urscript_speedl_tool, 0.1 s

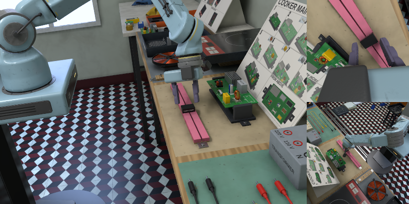R 75 412 820, 4 94 -33, -92 16 35, 47. Camera 469, -5 45 89, 99 10 0

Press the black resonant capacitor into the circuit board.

speedl(in_tool([0.048, -0.012, 0.008, -0.40, -0.34, 1.49]), a=5)
rq_move(71)
